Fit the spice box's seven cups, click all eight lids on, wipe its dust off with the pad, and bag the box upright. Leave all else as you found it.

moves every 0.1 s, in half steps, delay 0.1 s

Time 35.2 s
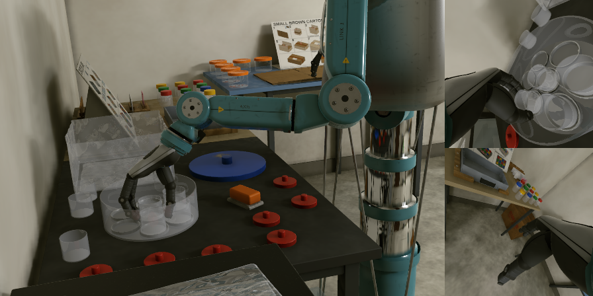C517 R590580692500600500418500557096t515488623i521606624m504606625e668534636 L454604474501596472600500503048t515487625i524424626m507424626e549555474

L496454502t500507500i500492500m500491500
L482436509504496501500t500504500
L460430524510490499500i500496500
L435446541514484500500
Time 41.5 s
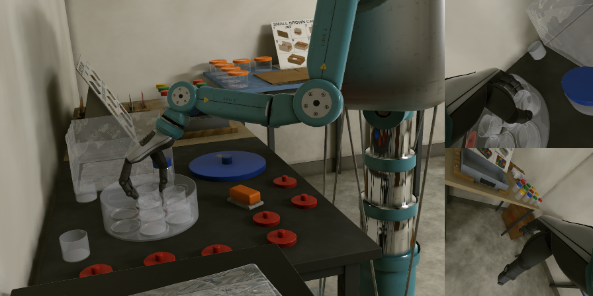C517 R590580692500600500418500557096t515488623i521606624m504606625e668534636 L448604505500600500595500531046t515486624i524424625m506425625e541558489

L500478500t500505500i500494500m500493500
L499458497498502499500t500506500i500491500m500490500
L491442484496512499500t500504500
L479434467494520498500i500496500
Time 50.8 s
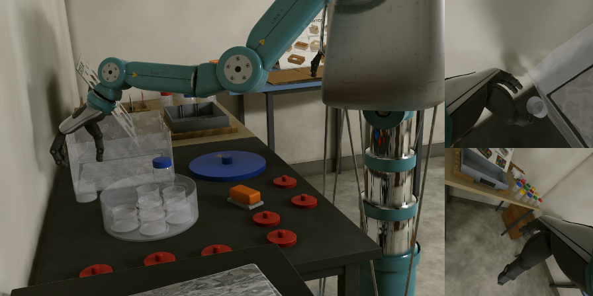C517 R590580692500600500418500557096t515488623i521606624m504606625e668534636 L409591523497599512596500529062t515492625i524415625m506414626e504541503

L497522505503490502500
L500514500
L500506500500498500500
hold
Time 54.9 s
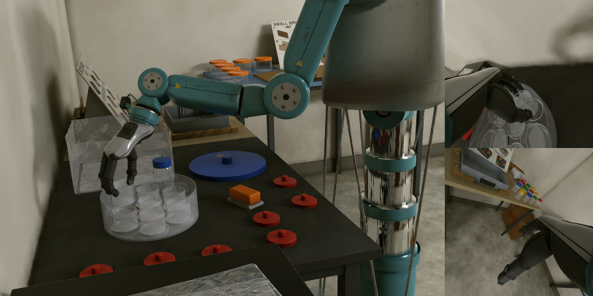C517 R590580692500600500418500557096t515488623i521606624m504606625e668534636 L436598495488599507548500588043t515484625i524426625m506426626e527555500

L500524500
L500518500
L500510500
L500504500
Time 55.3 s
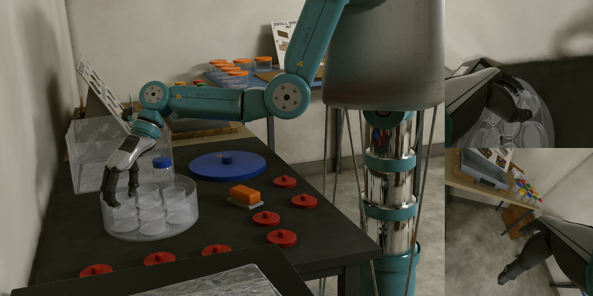C517 R590580692500600500418500557096t515488623i521606624m504606625e668534636 L436604495488599506548500588043t515484625i524426625m506426626e527555500

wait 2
L502500501t501495499i500502499m500503499
Lt499500500i500501500m500501500
L500498500t500501500i500499500m500499500
Lt500501500i500498500m500498500
Lt500502500i500497500m500497500
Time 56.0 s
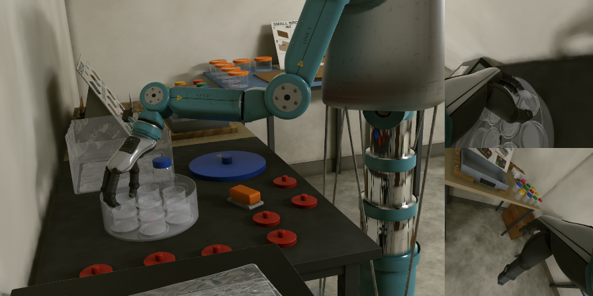C517 R590580692500600500418500557096t515488623i521606624m504606625e668534636 L436604495488599507548500588046t515486625i525425625m506425626e527555500

L500496500t500502500
L500480500m500498500
L502460497t500499500i500498500m500498500
L514442486499498497500i499499500
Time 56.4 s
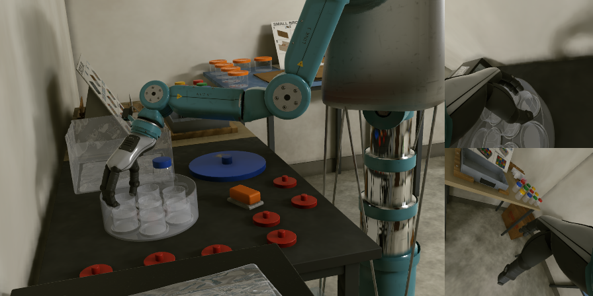C517 R590580692500600500418500557096t515488623i521606624m504606625e668534636 L436602495487599507548500588050t515487625i525423625m507422626e527555500

L529436471e515504474
L551450452498498496500t500499500
L567472434497498493500
L575490427497498493500
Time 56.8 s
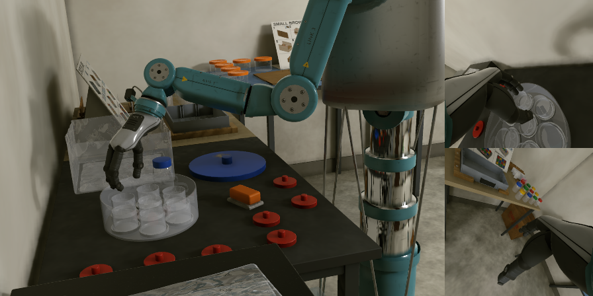C517 R590580692500600500418500557096t515488623i521606624m504606625e668534636 L445590487490599505547500588050t515486625i524422625m507421626e534557493

L576498425497498493500e565506449
L576500425497496493500e566498436
L576500425496496495500e567490432
L576500425496498495500e571488444
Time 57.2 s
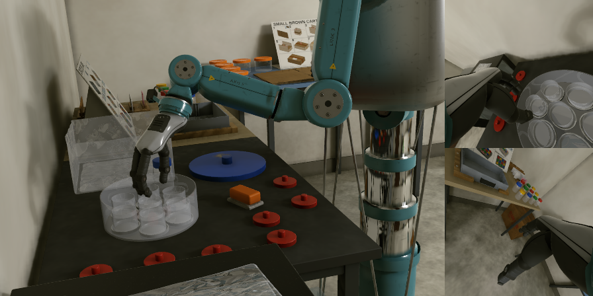C517 R590580692500600500418500557096t515488623i521606624m504606625e668534636 L459589473493600504545500589050t515486625i524422625m507421626e545558484

L575502427499498494500e571488458
L575506427499496494500e571478451
L574512429497496493500e571470444
L562526438496498495500e560474460
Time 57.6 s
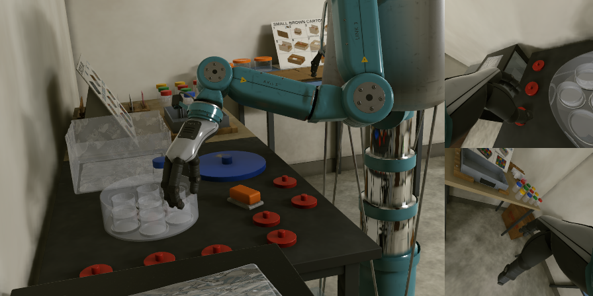C517 R590580692500600500418500557096t515488623i521606624m504606625e668534636 L477590455497600502543500590050t515486625i524422625m507421626e564552470

L547538454498498496500e546478470
L527542477e525480473
L509534489e507488486
L501522498e499498497
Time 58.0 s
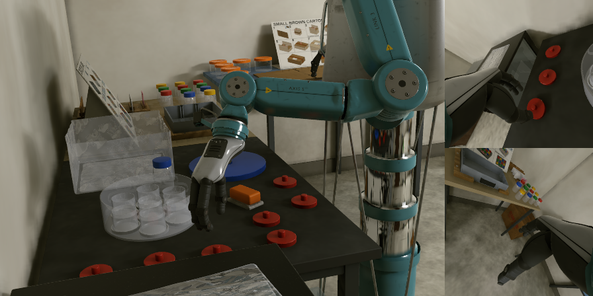C517 R590580692500600500418500557096t515488623i521606624m504606625e668534636 L485596447499600500543500591050t515486625i524422625m507421626e570549465

hold
hold
L500498500
hold
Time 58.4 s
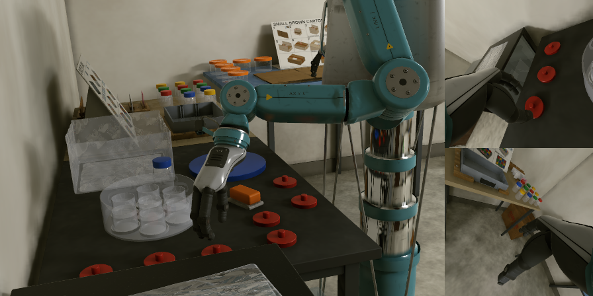C517 R590580692500600500418500557096t515488623i521606624m504606625e668534636 L486599447499600500542500591050t515486625i524422625m507421626e570549465

hold
L502516501t500494500i500505500m500506500
L502532501t500489500i500511500m500512500
L500538500t500488500i500512500m500512500
L500536500t500497499i500501500m500502499
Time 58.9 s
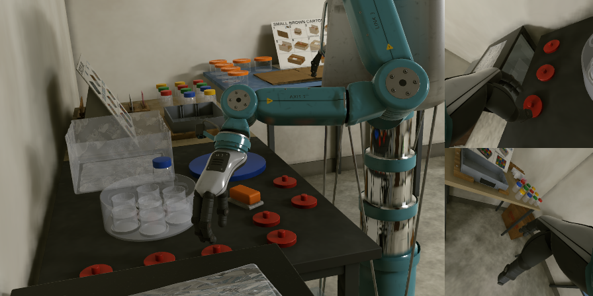C517 R590580692500600500418500557096t515488623i521606624m504606625e668534636 L486602447500600500542500591040t515481625i524426625m507426626e570549466

L500528500498500499500t500493498i500503499m500503498
L500522500t500497500i500502500m500502500
L500518500500500500500t500498500i500503500m500503500
L500516500t500497500i500503500m500503500
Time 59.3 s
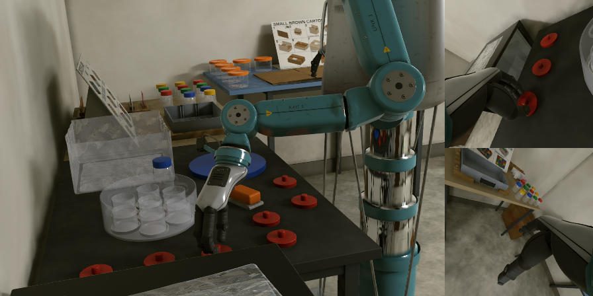C517 R590580692500600500418500557096t515488623i521606624m504606625e668534636 L486609447500600500542500591025t515473624i524432625m507432625e570550467

Lt500501500i500499500m500501500
Lt500497500i500501500m500501500
Lt501493499i500503499m500503499
Lt501492498
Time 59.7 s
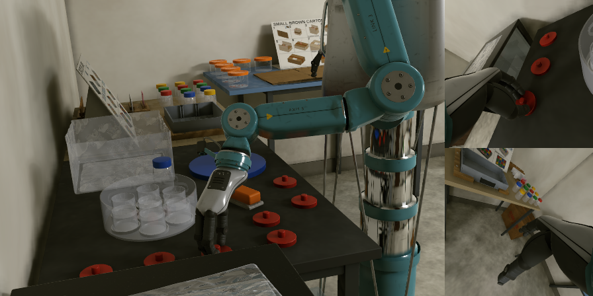C517 R590580693500600500418500557096t515488623i521606624m504606625e668534636 L486610447500600500542500591023t515472624i524434625m507435625e569550468

Lt501492498i500504499m500503499
Lm500502500
L501502498
Lt500498500
